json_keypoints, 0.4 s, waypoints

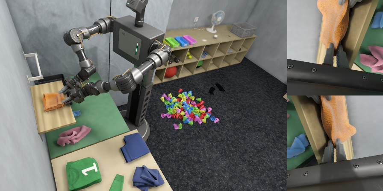R 633 -159 1085, 86 -19 -47, 45 -17 88, 7. L 669 -64 1084, 76 -45 -47, -45 17 -88, 9. Base. Camera 1062 803 2058, -61 -39 -69, -64 75 15
{"right": {"points": [529.5, -136.3, 1141.7, 626.7, -156.3, 1072.9, 638.9, -160.9, 1096.8]}, "left": {"points": [577.9, -10.2, 1140.9, 662.5, -61.6, 1071.6, 675.2, -66.5, 1096.7]}, "base": [0.0, 0.0, 0.000]}

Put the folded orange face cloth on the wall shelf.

{"right": {"points": [538.1, -140.6, 1139.9, 636.4, -160.9, 1072.8, 647.4, -165.2, 1095.1]}, "left": {"points": [586.2, -14.1, 1139.9, 672.3, -66.2, 1073.4, 683.0, -70.3, 1094.8]}}
